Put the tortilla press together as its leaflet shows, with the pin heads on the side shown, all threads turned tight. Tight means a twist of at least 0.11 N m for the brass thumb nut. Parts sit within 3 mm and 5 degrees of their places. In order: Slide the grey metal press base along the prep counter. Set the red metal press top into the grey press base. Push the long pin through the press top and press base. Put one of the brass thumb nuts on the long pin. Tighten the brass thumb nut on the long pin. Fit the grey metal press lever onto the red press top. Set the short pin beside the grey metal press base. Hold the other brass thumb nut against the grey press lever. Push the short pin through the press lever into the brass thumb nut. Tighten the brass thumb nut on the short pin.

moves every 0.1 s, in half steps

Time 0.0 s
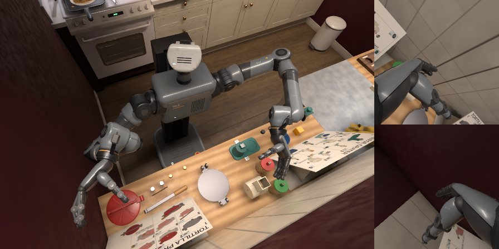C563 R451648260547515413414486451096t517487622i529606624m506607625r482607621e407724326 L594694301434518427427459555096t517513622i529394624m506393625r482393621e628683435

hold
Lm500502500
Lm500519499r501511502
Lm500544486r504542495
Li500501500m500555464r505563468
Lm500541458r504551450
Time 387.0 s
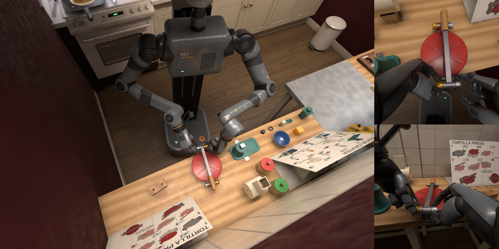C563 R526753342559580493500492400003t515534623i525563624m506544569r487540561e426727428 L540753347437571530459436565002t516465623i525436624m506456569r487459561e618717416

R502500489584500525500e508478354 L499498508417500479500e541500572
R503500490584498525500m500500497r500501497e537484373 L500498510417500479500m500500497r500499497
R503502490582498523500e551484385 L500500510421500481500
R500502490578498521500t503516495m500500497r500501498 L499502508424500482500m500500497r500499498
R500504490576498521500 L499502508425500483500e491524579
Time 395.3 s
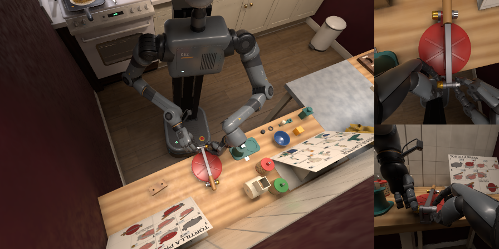C563 R526753343564572473499465406006t517533624i525567625m506544575r487540567e432730442 L540754347432555548464417543005t517466624i525433625m506456575r487460567e614717411

Rt500501499i500497499 Lt501495498i500506498m500500499
Rt501507498i499491498m500500498r500500498 Lt501489496i499513496m500500497r500500497
Rt501509497i499489498m500500497r500500497 Lt502484494i498519494
R500496497511500502500t501510497i499491498m500500497 L500500500488500497500t502488496i499514496m500500497r500500497
R501494492540502510500t501511497i499491498m500500497r500500497 L501498504460500490500t502494498i500507498m500500497r500500497
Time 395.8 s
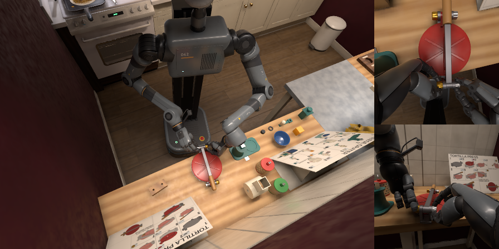C563 R526753343564573475499468405004t516534623i525565625m506544572r487540564e431729440 L540754347432557546463419546002t516464623i525436624m506456572r487460564e615718412

R502496489566500518500t502513496i499490497m500500497r500500497 L500496507434500482500m500500497r500500497
R500498487580500523500t503516495i499490496m500500497r500500497 L499496508420500480500t502491497i499508498m500500497r500500497e543502571
R502500489586498525500t503518494i499488496m500500497r500500497e524480362 L499498508417500479500t501488496i499510497m500500497r500500497e539500576
R502502489584498525500t503520493i499487495m500500497e549486381 L498498511420500483500t502487496i499512497m500500497
R500502490580498523500m500500497r500501497e556484394 L497500510422500483500t502485495i499513496m500500497r500499498
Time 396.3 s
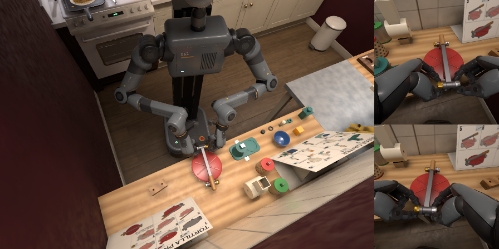C563 R526753342550581530498536407003t515534623i525563624m506544567r487540560e430724404 L540754347445583496454474585003t516465623i525436625m506456567r487460559e624719430

R500504490577498523500i499486495m500500497e562482402 L499502508424500482500t503483494i499515494m500500497
R500506490576500521500t504520493m500500497 L499502508426500481500i499516494r500499499
R500506493567500520500t504519493m500501498r500501499 L497502510432500483500t503482494m500499498r500499499e487518562
R498502497541498512500 L498502507458502491500i499515495r500499499e493508535
L498500504
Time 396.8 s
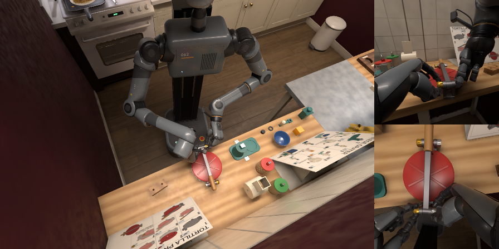C563 R526752340538557572489581442004t514534623i525563624m506545563r487542557e445719384 L540754347456574449455532584003t516465623i525436625m506455563r487458557e621724446

Rt505518494i499488497r500501499
Rt505513496i499493498m500499501r500501500
Rt505507498i500496499m500499503r500500502
Rt504507498m500499504r500499504
L500496503
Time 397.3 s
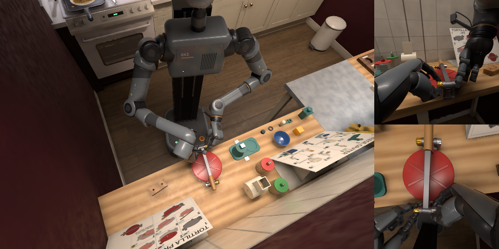C563 R526752340538557573489581442004t516534623i525565624m506544566r487542559e445719384 L540754348456573448455532583002t516464623i525436625m506455563r487458557e621724447

Rm500500503r500499503
hold
R501504504t502508498m500500502
Rt502509498i499494499
Lt504485494r500499499
R499504506500500500500t501504499i500497499m500500499 Lt502493498i499508498
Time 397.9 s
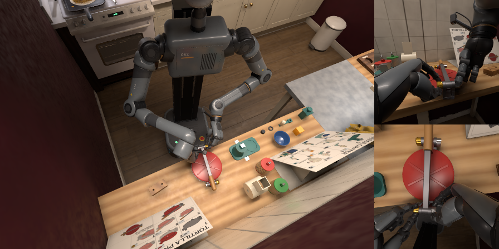C563 R526752340538557573489581442004t516534624i525564625m506544569r487541561e445719384 L540754348456573448455532583003t515464623i525436625m506455563r486457556e621724447

R499504506497500500500t500500499i500501500 L500496503504500502500t500501500i500499500r500501500
R499502508479500496500t500499500 L502494499522500506500r500501501
R497500510453500487500t500498500i500502500 L502492493547500513500t500501500i500499500e512488459
R497500510434500482500t500498500i500503500 L504494492566500515500t500501500i500498500e509486438
R498498511427500479500 L503496490572500516500t500502500i500496500e500490430
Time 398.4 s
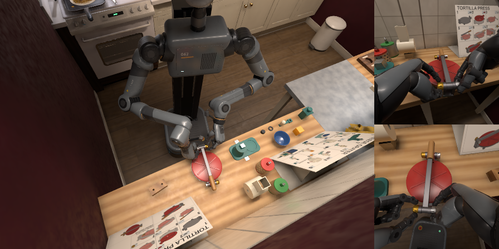C563 R525753341543574553494560420008t516531624i525567625m506544568r487541561e436722393 L540753347450582472453502588007t515468624i525434625m506455563r487458557e623722440

R498498511426500481500i500501500 L501500492576500518500t501502499i500498500
R498500511422500479500t501495500i500499500m500500503r500499502 L503502490582500519500i500501500
R498502511415500476500i500498500m500500505r500499504 L503502490587500520500t501504500m500501504r500501503
R497502512414500475500m500500505 L501502492586502521500m500500506r500501505
R498504514418500477500r500500503 L500502493582502519500t501503501m500500506r500501505
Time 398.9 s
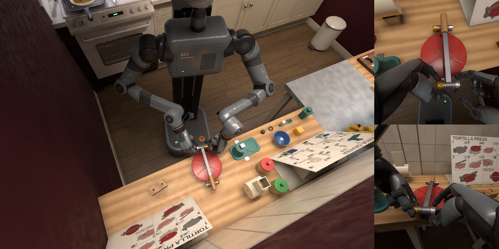C563 R525752342560579487500483401012t517526624i525566625m506544573r487540565e425726425 L540753347434566537461429558012t516472623i525433625m506456568r487459561e618719418

R501506514442500483500m500500502 L501502494560500513500m500500506r500501506
R503508510475500494500 L503500498526500505500
R501504502493500498500 L503502500506500501500m500501503r500500502
hold
hold
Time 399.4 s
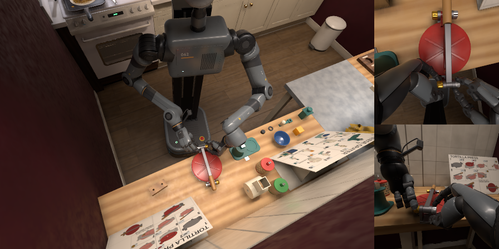C563 R526753343564572473500465406012t517526624i525566625m506544575r487540566e432730442 L540753347432555548464417543013t517474624i525433625m506456573r487460565e614718411

hold
Li500502500
L500502500
hold
Li500501499
hold
L500500500
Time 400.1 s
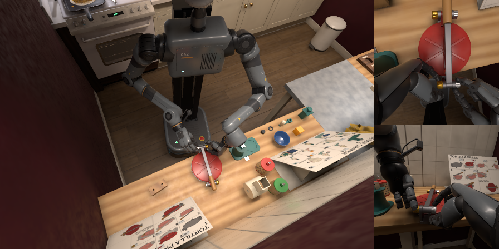C563 R526753343564572473499465406012t517526624i525566625m506544575r487540566e432730442 L540754347432555548464417543012t517474624i525434625m506457573r487460565e614718411

Rt500503500i500498500 Lt500496500i500499500m500500502r500500502
Rt500505500i500496500 Lt500494500
Ri500498500 Lt500494500r500500501
Rt500504500i500501500 Lt500495500
Rt500504500 Lt500495500i500499501
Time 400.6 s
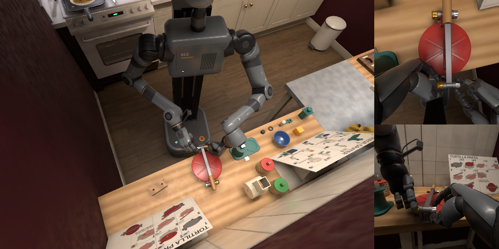C563 R526753343564572473499465406007t517531624i525566625m506544575r487540566e432730442 L540754347432555548464417543006t517467624i525433625m506457575r487460567e614718411

Rt500504500 Lt500495500
Rt500504500 Lt501498499i500501500
Rt500503499i499495499 Lt501493497i499508498m500500498r500500498
Rt501509497i499488497m500500497r500500498 Lt502487495i499514496m500500497r500500497
Rt502516494i499483494r500500497 Lt501488496i499511496m500500497r500500497
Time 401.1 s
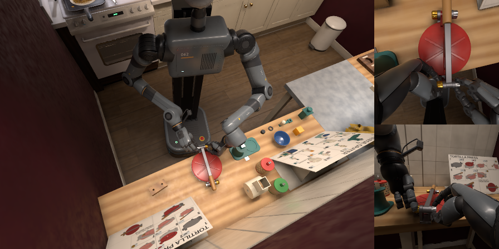C563 R526753343564572473499465406003t517534623i525565625m506544573r487540565e432730442 L540754347432555548464417544002t516464623i525435625m506456573r487460564e614718411

R500498497507500502500t502517494i499483494m500500497 L500500500493500498500t501491497i499507497m500500497r500500497
R501496494533500508500t502517494m500500497r500500497 L500498503466500491500i500507498m500500497r500500497
R502496489562502516500m500500497r500500497 L502496506438500484500m500500497r500500497
R500498487578500521500m500500497 L500496507423500480500t502490497m500500497r500500497e542504573
R502500489585498524500m500500497r500500497e514476358 L500498507418500481500t502488496i499510497m500500497r500500497e542500576
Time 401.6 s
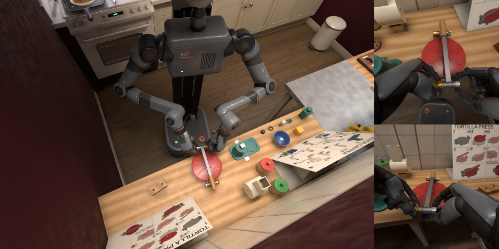C563 R526753342556583508500510401003t515534623i525562624m506544569r487540561e425725418 L540754347440578517456451575002t516464623i525435625m506456568r487460560e620719421

R502502489584498525500t505519493m500500497 L499500508418500481500t502486495i499512496m500500497
R501502492581498525500 L499500508421500481500t502484494i499514495m500500497r500499498
R500504490577498523500t505518494i499486496m500500497r500501498 L499502508422500483500t502482494i499514495m500500497e499520583
R500502490576498521500 L499502508424500482500m500499498r500499499
R500500490570500520500 L499506508430500483500i499512496r500499499e484518569
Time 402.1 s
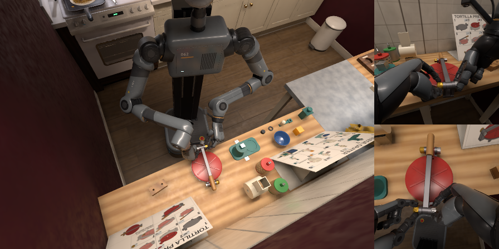C563 R526753341541565564491573432003t515534623i525564625m506544564r487541558e439721390 L540753348454578459454519587002t516465623i525436624m506456564r487459557e622723442

R501500494547500513500t506518494m500501499r500501499 L499508506453502487500m500499499r500499499
Ri499483494 L500508503
Rt506515495i499485495r500501499
Rt505509497i499490497m500500501r500501500
Rt503505499i499494499r500500501 Lt502487496i499511497
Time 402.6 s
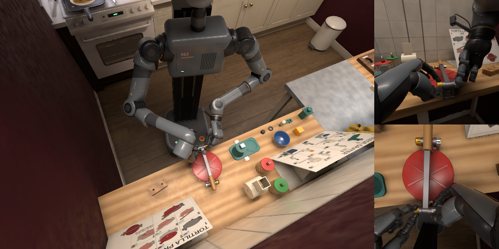C563 R526752340539557572488581442004t516535623i525565625m506545564r486543557e445719384 L540753348456573448455533583001t516463623i525436624m506455563r486458556e621724447

R501504504500498500500t501502500i500498500 L502506496503498500500t501495499i500504499
R501504504494498499500t499500500i500500499m500500499r500499500 L502504496507498502500t500501500i500500499
R500502507478500494500t499499500i500501500 L504502492525498506500t500501500i500499500
R499502508457500489500t499498500i500502500r500500499 L504502489544500509500t500502500i500499500e510490460
R497500510441500484500t500498500i500502500 L504500489561500515500t500501499i500498500
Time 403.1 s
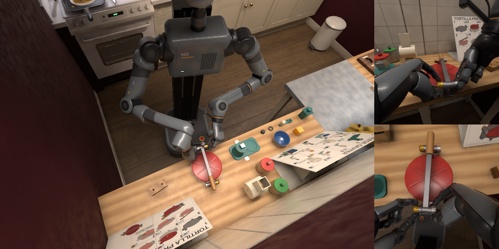C563 R525753341541570558493566426007t515532624i525567625m506545563r487542557e440720389 L540754347452580466454510588006t516467624i525434624m506455563r486458556e622723444

R497498510431500481500t500497500i500503500 L504498489569498516500t500501499e493498440
R498498511424500479500t501496500i500501500m500500502r500500502 L501498492576500518500i500499500e483502433
R498500511420500477500t501495500i500499500m500500506r500499505 L501498492580500520500i500501500
R500500510424500479500m500498507r500498506 L501498492576500518500i500503500
R500500510433500480500t501498500m500499507r500499506 L501500492566502515500i500504500
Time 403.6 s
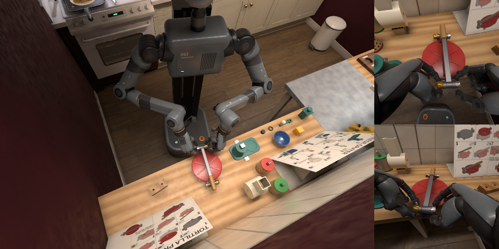C563 R525753342555583504500505400012t516527624i525567625m506543570r487541562e426725414 L540754347438575521457445572007t516468623i525434624m506455563r486458556e618722425

R502502509455500486500t501499500i500499500m500500505r500499505 L501498494544502509500t501502500i500502500m500500502r500501502
R500502507m500501504 Li500502500
hold
R500500500499500498500m500500501 L500500500500500500500i500503500
Li500504499
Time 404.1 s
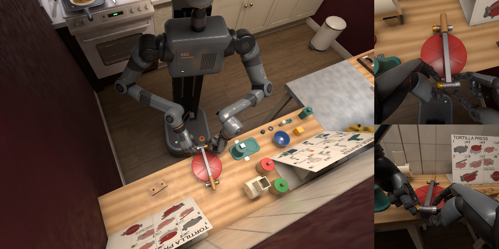C563 R526753342559581493501491400013t516526624i525567625m506544575r487540566e425726425 L540754347436570532459434563009t517470623i525434625m506455565r487459558e616721419

Rt501501500i500498500r500500501 Lt500502501i500501500m500501506r500501505
Rt500505500i499494500 L500500503t500498501i500499500m500501510r500501508
Rt500505500
Rt500505500i500499499 Lt500496500r500500504
Rt500504500i500500499 Lt500495500
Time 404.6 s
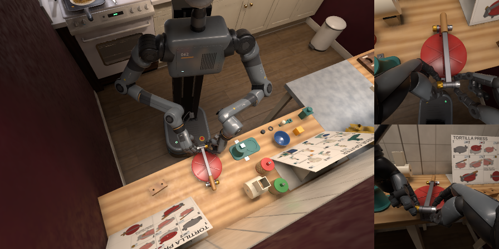C563 R526753342559581493501491400006t517532624i525565625m506544575r487540567e426726425 L540754347436570532459434563006t517467624i525433625m506456575r487460566e616721419

Rt500504500
Rt500504500 Lt500499500
Rt500504499i499494499r500500499 Lt501495498i500507498m500500499r500500499
Rt501510496i499487496m500500497r500500497 Lt501492497i499510497m500500497r500500497
Rt502516494i498480493 Lt501493498i499508498
Rm500500497r500500497 Lt501493498m500500497r500500497
R500498497519500506500t503516494m500500497r500500497 L501498502482500496500i499508498m500500497r500500497
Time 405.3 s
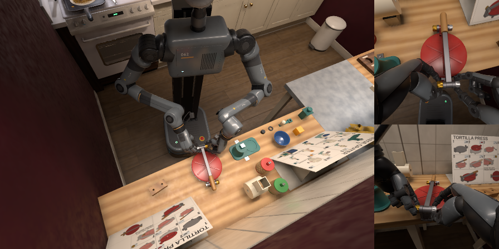C563 R526753342559581494500493400003t516535623i525564625m506544571r487540563e426726425 L540754347436571531459435564004t516465623i525435624m506456571r487460563e616721419

R501498494544500512500m500500497r500500497 L499498506454500489500t501492498m500500497r500500497
R501500492565500517500m500500497r500500497 L499498508435500483500m500500497r500500497
R500500490576500521500m500500497r500500497 L499498508424498482500t501490497i499510497m500500497r500500497
R500500490577498523500 L497502510424500482500t502488496i499512497m500500497e513510580
R501498492570498520500t504517494m500500497r500501498 L497502510430500483500t502485495i499512496m500500497r500499498e505510576
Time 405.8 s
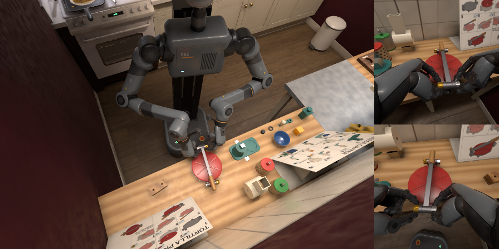C563 R526754342545577544496551414002t515534623i525562624m506544567r487540559e432723400 L540753347448583481453491588003t517465623i525436624m506456567r487460559e620723436

R501494492550500513500 L496504508452500489500t502483494i499514495m500500497r500499498
R499492496522500506500 L498506504479500496500t502482494i499514495
Rt506517494m500501498r500501499 L498506501494500499500t502484494m500499498r500499499
Rt505511497i499488496 L500506500
Rt505512497i499487496r500501499 Lt502486495r500499499
Rt502506498i499494498 Lt501493498i500507498
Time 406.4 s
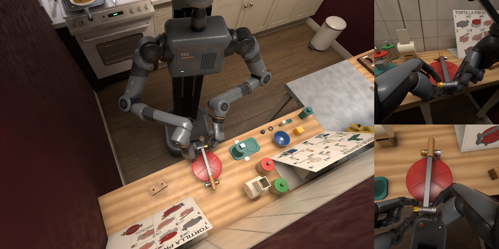C563 R526753342542572556493564423003t515535623i525564625m506545563r487542557e437721392 L540753348451581468454507588001t517463623i525436624m506455563r487458557e620725444

R500496500499498498500t499500500i500499500m500499501r500499501 L500506497503500500500t500501500i500501500m500501501r500501500
R498498501486500495500t500499500i500501500r500499501 L502504496517500502500t500501500i500499500r500501501
R497498502467500492500t500498500 L502504493536500508500t500502500i500499500
R498500507450500487500t500498500i500501500 L503504490551498512500t500502500i500498500
R497502510438500484500t500497500i500502500 L503502490564498515500t500502500i500498500e498486427
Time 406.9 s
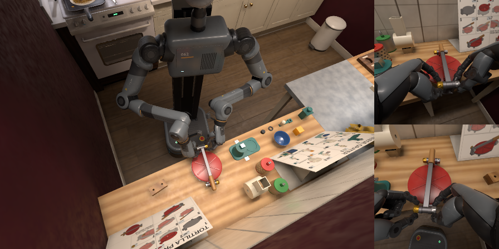C563 R526753341546580539497545411006t514532623i525566625m506544564r487541558e432722399 L540754347446583487453484587006t517467623i525434625m506456564r487459557e620724437

R497502510437500482500 L501500492564500515500e497484425
R500500510442500483500t501496500m500500502r500500501 L500498493558502514500i500501500
R500500510459500488500t502496500i500499500m500500506r500499505 L501498494540502510500i500503500
Rm500499507r500499506 L500496497518500504500t500504500i500502500m500500505r500501504
R501502502496500498500m500500506r500499506 Lr500501505
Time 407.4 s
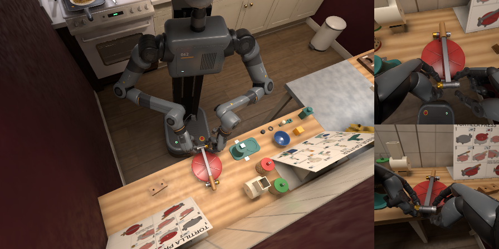C563 R525752342555583504500505400012t516527623i525567625m506544570r487540562e425725417 L540754347438576521457445572008t517469623i525434625m506456565r487459558e618721423

Rm500500504 Lm500500504
R500502500t501500501i500498500m500500503r500500503 Lt500502501i500501500m500500505r500500504
Rt501504501i500494500m500500502 Lt500497501m500500506r500500505
Ri500496500
Rt500506500i500499500 Lt500495500
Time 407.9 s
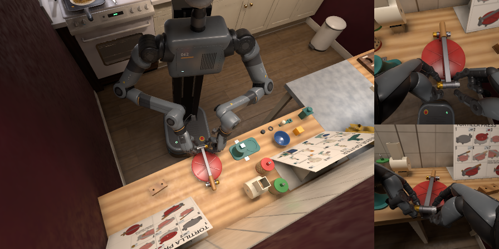C563 R526753342556583504501505400008t517529624i525565626m506543574r487540567e425725417 L540754347438576521457445572009t517470624i525433625m506456574r487460566e618721423

Rt500506499i500500499 Lt500494500
Rt500506499 Lt500495500
Rt500501499i499496499 Lt500499500i500502500
Rt501508498i499487497m500500499r500500498 Lt501493497i499510497m500500499r500500499
Rt502515495i498480494m500500497r500500497 Lt502485494i499517494m500500497r500500497
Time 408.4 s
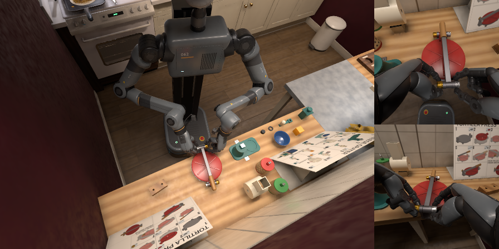C563 R526753342556583504500505400004t517534623i525565625m506544574r487540566e425725417 L540754347438576521457445572004t517466624i525434625m506456575r487460566e618721423

Rt502520493i498477491r500500497 Lt502480492i498521492
Rm500500497r500500497 Lm500500497r500500497
R499500498518500504500t503520493m500500497r500500497 L502498503482500496500t504481493m500500497r500500497
R501500494544500512500m500500497r500500497 L502498506456500488500m500500497r500500497
R501500492563500518500m500500497r500500497e525480399 L500500510438500484500m500500497r500500497
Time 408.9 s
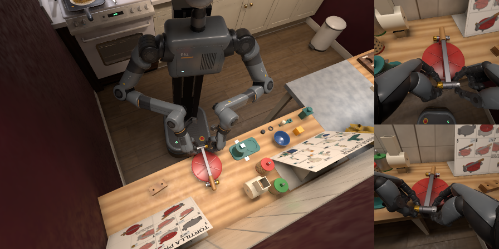C563 R526753342553583517499520402002t515534623i525563625m506544569r487540561e427724410 L540754347442581509455459579002t516465623i525436624m506456570r487459561e619722427

R500502493569500519500 L500500510432500483500
R499500496552498516500t506521492i499481493m500500497r500501497 L499500508449502488500m500500497r500499497
R499496498524498509500 L499500506475502494500
Rm500500497 L500500503492500499500t502482493m500500497r500499498
Rt506518494i499484494m500501498r500501499
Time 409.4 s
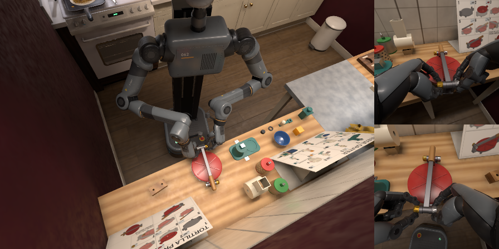C563 R526753342545577545496553415002t514534623i525562624m506544565r487541558e433721396 L540754348448583480454492588002t517464623i525435625m506456565r487458558e620724439

Rt506518493i499482493 Lt501483494m500499498r500499499
Rt502509497i499491497 L500500500500500500500t501492497i499510497m500499500
R497494500499500498500t499500500i500499500m500499501r500499501 Lt500501500i500500501m500500501r500500501
R497494502486500495500t500499500i500501500 L500500497514500505500i500499500r500501501
R496496505466500491500t500498500i500501500 L501500494534500509500t500501500i500499500
